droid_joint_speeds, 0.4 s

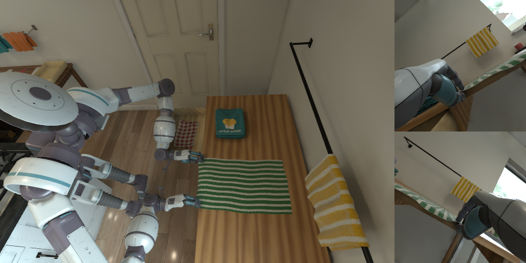R joints 86 46 -120 122 -49 -95 116, 598 -123 784, 80 1 -60, 60 0 80, 6, tips 22 47 152, 30 73 154, 6 74 154. L joints 86 48 -121 122 -52 -94 118, 599 146 782, 81 0 -58, -58 0 -81, 5, tips 22 -49 152, 30 -75 154, 6 -74 154. Torso joints 440. Base. Camera 758 -407 1886, -14 57 -81, 99 8 -12

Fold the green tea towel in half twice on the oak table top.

[-0.05, 0.01, 0.03, 0.00, -0.12, -0.04, -0.04, 1.00, 0.003, 0.020, -0.008, -0.002, -0.015, -0.006, -0.001, -0.010, -0.003, -0.06, 0.01, 0.04, 0.00, -0.12, -0.03, -0.01, 1.00, 0.003, -0.011, -0.005, 0.000, 0.008, -0.002, -0.002, 0.003, 0.001, -0.001, 0.000, 0.000, 0.000]
